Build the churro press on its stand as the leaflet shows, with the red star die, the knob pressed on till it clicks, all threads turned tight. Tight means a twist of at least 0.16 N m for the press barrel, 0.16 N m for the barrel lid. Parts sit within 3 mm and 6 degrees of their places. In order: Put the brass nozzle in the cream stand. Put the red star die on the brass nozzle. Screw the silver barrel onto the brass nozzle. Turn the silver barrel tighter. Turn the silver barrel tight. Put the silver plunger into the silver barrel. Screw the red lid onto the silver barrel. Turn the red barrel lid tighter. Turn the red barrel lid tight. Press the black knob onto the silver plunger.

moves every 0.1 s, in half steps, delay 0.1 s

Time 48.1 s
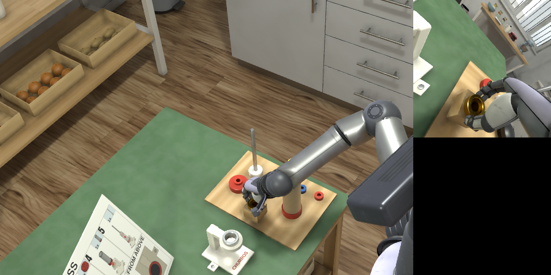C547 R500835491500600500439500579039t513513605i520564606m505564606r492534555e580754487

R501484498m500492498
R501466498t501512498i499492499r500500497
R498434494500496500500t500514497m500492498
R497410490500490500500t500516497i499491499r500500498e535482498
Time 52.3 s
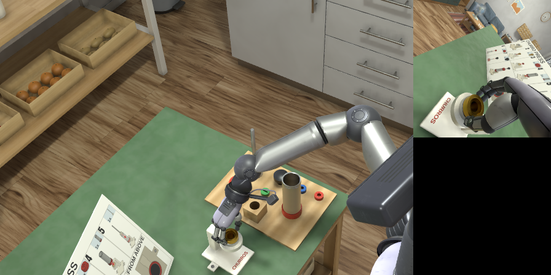C547 R483820456499600501428500430040t513511605i520564605m505564606r492536548e568755485

R533458519t500495500r500499504
R562458540500502500500t500497500r500499505
R585458558500504500500r500499505
R603456571500504500500
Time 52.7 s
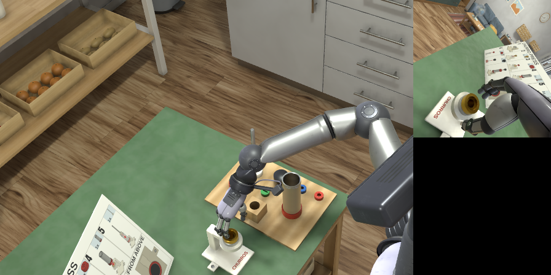C547 R488813460499600501428500431054t513506605i520572605m505572606r492534551e575753486

R613454574499504498500t500501500r500500503
R615456576499504498500
R616458578501506498500r500500501
R616464580
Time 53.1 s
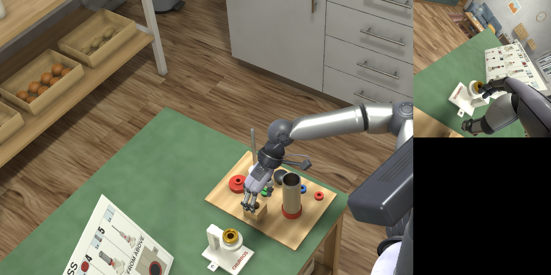C547 R507806473498600501426499433054t513506605i520572605m505572606r492534555e597757487

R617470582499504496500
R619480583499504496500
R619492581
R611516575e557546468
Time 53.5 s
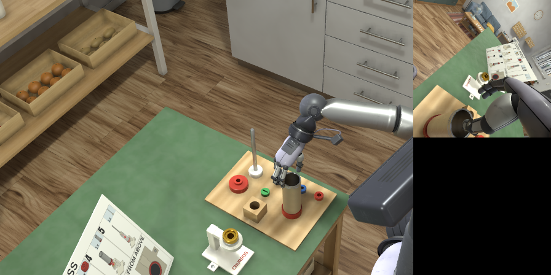C547 R530800489499600500424499435053t513506605i520572605m505572606r492534556e616770481

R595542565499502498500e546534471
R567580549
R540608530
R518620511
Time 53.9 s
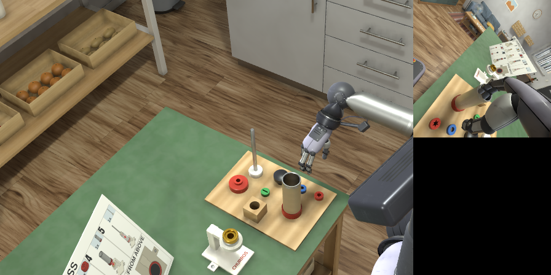C547 R545807500499600500423499436053t513506605i520572605m505572606r492534556e622775477

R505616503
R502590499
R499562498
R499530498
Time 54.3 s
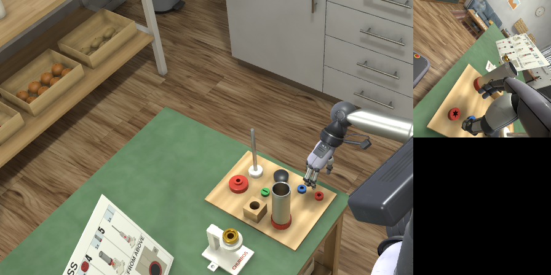C547 R547827501500600500423500436053t513506605i520572605m505572606r492534556e623776476

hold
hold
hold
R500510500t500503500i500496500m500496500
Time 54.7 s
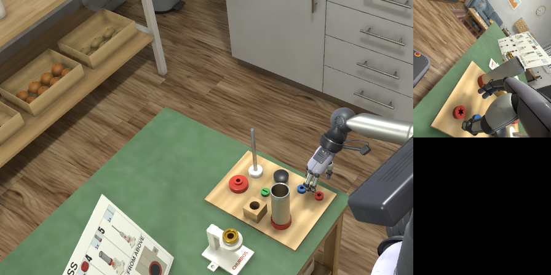C547 R548831501500600500423500436053t513506605i520572605m505572606r492534556e623776476

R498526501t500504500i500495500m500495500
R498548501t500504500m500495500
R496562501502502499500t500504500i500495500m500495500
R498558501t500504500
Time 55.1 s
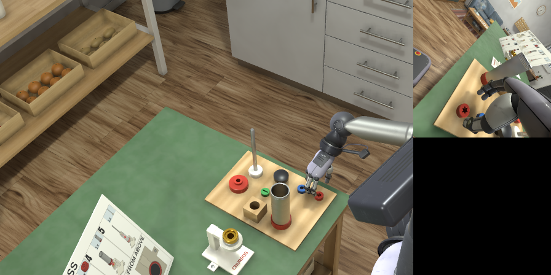C547 R547838502500600500423500436044t513510605i520567605m505567606r492534556e621775478

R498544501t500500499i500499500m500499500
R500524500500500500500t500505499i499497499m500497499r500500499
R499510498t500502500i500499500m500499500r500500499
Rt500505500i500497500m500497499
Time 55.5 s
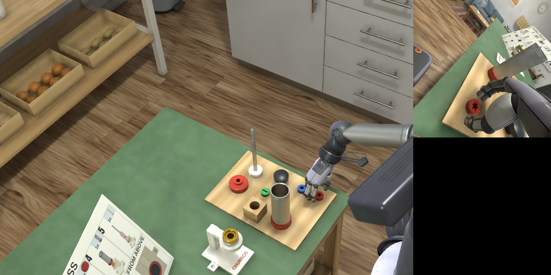C547 R547844502500600500423500437038t513513604i520564605m505564605r492534555e620775479

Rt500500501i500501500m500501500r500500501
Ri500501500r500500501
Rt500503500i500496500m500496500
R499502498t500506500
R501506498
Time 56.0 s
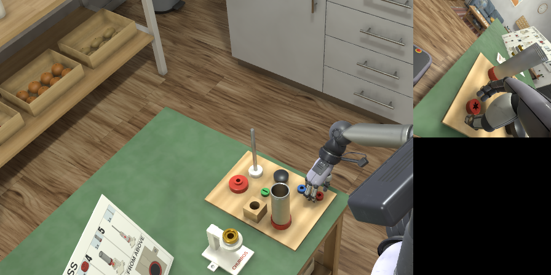C547 R547844502500600500423500437036t513515605i520564605m505564605r492534556e620774479

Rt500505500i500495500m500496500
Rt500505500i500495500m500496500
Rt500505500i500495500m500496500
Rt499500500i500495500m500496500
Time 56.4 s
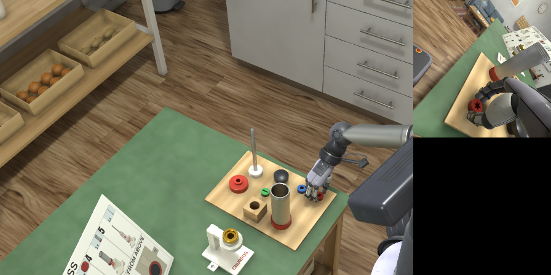C547 R548845502500600500423500437023t513521605i520557605m505557605r492534556e620774479

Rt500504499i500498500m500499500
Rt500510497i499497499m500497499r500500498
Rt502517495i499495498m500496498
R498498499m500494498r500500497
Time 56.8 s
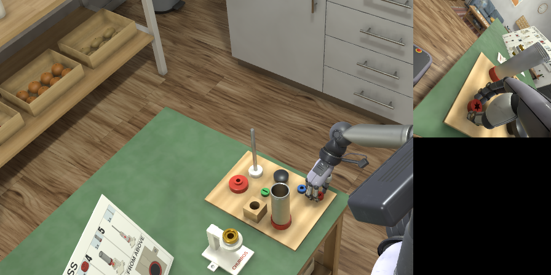C547 R548845502500600500423500437021t513522605i520556606m505557605r492534555e620774479

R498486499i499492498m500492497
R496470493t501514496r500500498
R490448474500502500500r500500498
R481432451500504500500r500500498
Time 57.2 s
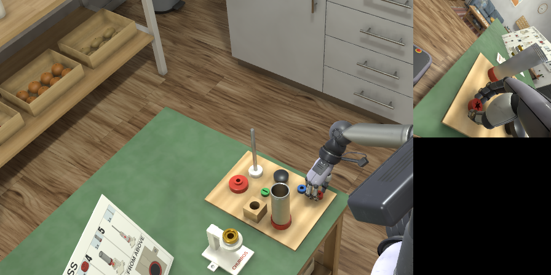C547 R547843502500600500423500437020t513524604i520556605m505556605r492534553e620775478

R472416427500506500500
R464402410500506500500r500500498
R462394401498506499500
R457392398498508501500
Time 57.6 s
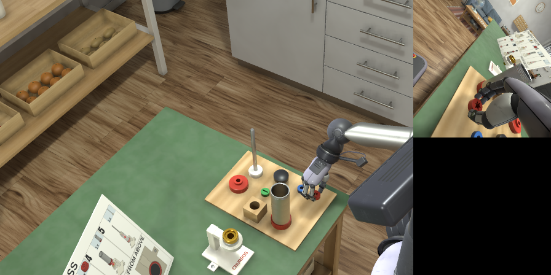C547 R542827489500600501421500439020t513523604i520556605m505556605r492534550e626777474

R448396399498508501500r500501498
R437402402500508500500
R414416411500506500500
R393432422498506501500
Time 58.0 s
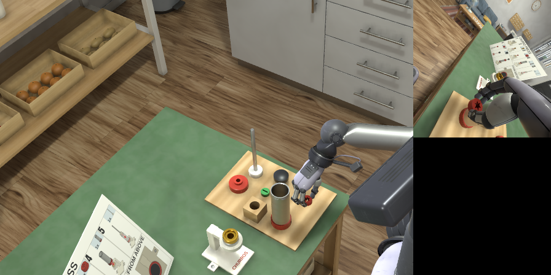C547 R533809471500600501418501443020t513523604i520556605m505556605r492535548e621773478

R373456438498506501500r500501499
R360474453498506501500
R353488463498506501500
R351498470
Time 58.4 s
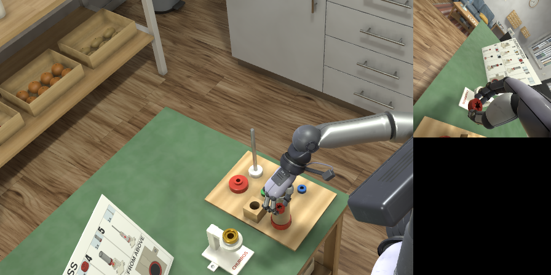C547 R514801462501600500416501446020t513523604i520556605m505556605r492536547e605761485

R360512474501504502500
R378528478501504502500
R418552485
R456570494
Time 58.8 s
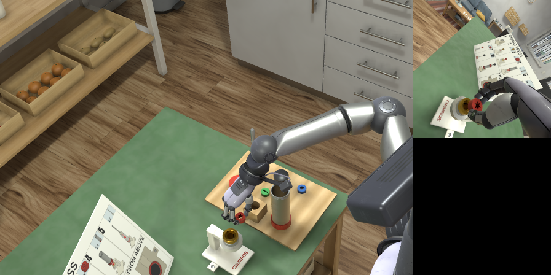C547 R489803457501600500415501447020t513523604i520556605m505556605r492536547e579750486

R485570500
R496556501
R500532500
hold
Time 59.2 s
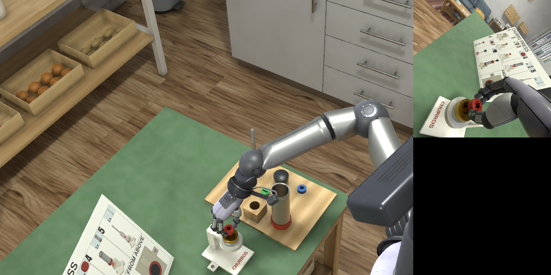C547 R484814456501600499414500448020t513523604i520556605m505556605r492536547e572752485

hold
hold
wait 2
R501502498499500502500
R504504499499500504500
